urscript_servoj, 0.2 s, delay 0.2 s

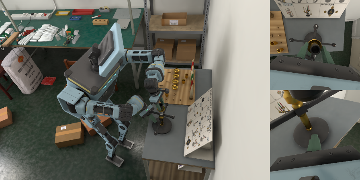R joints 106 -15 -128 92 -141 97 -39, 461 48 32, 81 -24 -54, -29 -96 -1, 0. L joints 118 21 -85 99 -100 93 -101, 519 50 250, 29 1 -96, 4 -100 0, 45. Torso joints 443. Base. Camera 950 -772 1445, -41 54 -73, 86 49 -12
servoj([1.8423, -0.2613, -2.2259, 1.6105, -2.4604, 1.6934, -0.6873]) # right
rq_move(255) # right
servoj([2.0590, 0.3592, -1.4863, 1.7219, -1.7521, 1.6244, -1.7563]) # left
rq_move(150) # left
set_torso([0.443])
set_base([0.000, 0.000, 0.0000])

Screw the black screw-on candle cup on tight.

servoj([1.8269, -0.2505, -2.2343, 1.5892, -2.4526, 1.6496, -0.7037]) # right
servoj([2.0820, 0.3559, -1.4617, 1.7131, -1.7198, 1.6534, -1.7047]) # left
set_torso([0.442])
set_base([0.000, 0.000, -0.0001])
